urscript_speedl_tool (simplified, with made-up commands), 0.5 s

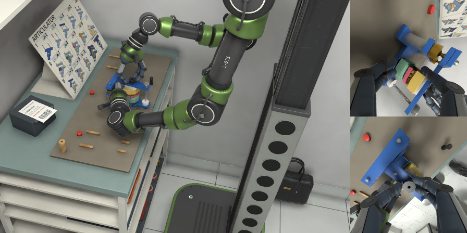R -97 953 1225, 1 100 0, 85 -1 52, 23, tips 0 -21 145, 12 17 146, -12 20 146. L -124 1018 1185, 5 58 82, -32 -77 56, 50, tips 0 34 145, 12 -33 146, -12 -33 146. Base. Camera 1947, 5 68 73, 100 -8 0

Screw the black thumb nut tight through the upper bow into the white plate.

right: speedl(in_tool([-0.004, 0.000, -0.001, 0.00, 0.02, -2.01]), a=5)
right: rq_move(208)
right: set_thumb([0.000, 0.000, 0.000])
right: set_index([0.000, 0.000, 0.000])
right: set_middle([0.000, 0.000, 0.000])
left: speedl(in_tool([0.000, 0.000, 0.000, 0.00, 0.00, 0.00]), a=5)
left: rq_move(156)
left: set_thumb([0.000, -0.002, 0.001])
left: set_index([0.000, 0.000, 0.000])
left: set_middle([0.000, 0.000, 0.000])
set_base([0.000, 0.000, 0.000])
